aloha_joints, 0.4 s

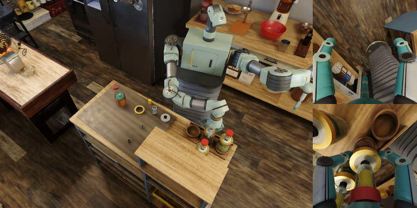R joints 76 -12 -73 76 119 -133 -43, 446 157 130, 0 0 -100, -100 8 0, 68, tips 0 -41 146, 37 22 146, -35 22 147. L joints 116 20 76 114 -82 -101 60, 164 587 281, 0 0 -100, 96 -27 0, 142, tips 0 82 147, 71 -41 147, -71 -41 147. Torso joints 381. Base. Camera 1157 81 1221, -58 -22 -79, -33 94 -1
[2.019, 0.352, 1.333, 1.987, -1.430, -1.771, 1.051, 1.00, 0.000, 0.082, 0.147, 0.071, -0.041, 0.147, -0.071, -0.041, 0.147, 1.319, -0.212, -1.282, 1.328, 2.084, -2.313, -0.756, 0.48, 0.000, -0.041, 0.146, 0.037, 0.022, 0.146, -0.035, 0.022, 0.147, 0.381, 0.000, 0.000, 0.000]

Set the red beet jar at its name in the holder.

[2.019, 0.352, 1.334, 1.986, -1.430, -1.771, 1.052, 1.00, 0.000, 0.082, 0.147, 0.071, -0.041, 0.147, -0.071, -0.041, 0.147, 1.322, -0.214, -1.282, 1.324, 2.089, -2.316, -0.763, 0.54, 0.000, -0.046, 0.146, 0.042, 0.025, 0.146, -0.039, 0.024, 0.147, 0.381, 0.000, 0.000, 0.000]
